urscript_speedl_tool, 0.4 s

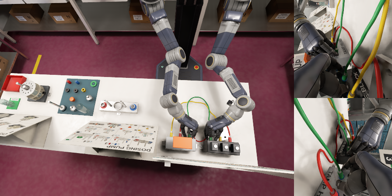R 128 888 92, -7 70 -71, 100 0 -10, 11, tips 15 30 124, 15 68 126, 7 44 66, -10 42 59, -22 41 54. L 248 890 79, -8 63 -77, 100 1 -9, 12, tips 15 -29 124, 15 -69 125, 7 -44 67, -10 -40 60, -22 -41 54. Base. Camera 1810, -10 94 33, 99 10 0

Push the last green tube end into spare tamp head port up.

speedl(in_tool([-0.011, -0.001, -0.044, 0.00, 0.00, 0.00]), a=5) # right
rq_move(224) # right
set_thumb([-0.001, -0.003, 0.000]) # right
set_index([0.000, -0.007, -0.001]) # right
set_middle([-0.001, 0.001, 0.008]) # right
set_ring([0.000, -0.002, 0.008]) # right
set_little([-0.001, -0.002, 0.007]) # right
speedl(in_tool([-0.014, 0.002, -0.045, 0.00, 0.00, 0.00]), a=5) # left
rq_move(224) # left
set_thumb([0.000, 0.000, 0.000]) # left
set_index([-0.001, 0.009, 0.000]) # left
set_middle([0.000, 0.001, 0.010]) # left
set_ring([0.000, 0.000, 0.008]) # left
set_little([0.000, 0.001, 0.007]) # left
set_base([-0.001, 0.000, 0.000])
